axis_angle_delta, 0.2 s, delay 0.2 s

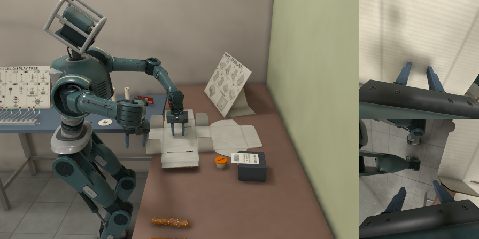R 257 -136 73, -17 0 -98, 92 35 -16, 70. L 463 43 15, 0 0 -100, -100 4 0, 40. Base. Camera 438 -1432 872, 2 88 -47, 100 -5 -4

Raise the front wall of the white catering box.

right position: 5.2 -0.1 2.5; rotation: -0.09 -1.00 -0.03 4.5
left position: 0.0 0.0 -1.2; rotation: -0.68 -0.05 0.73 0.3; gripper: 4.0
base: 0.0 0.0 0.0
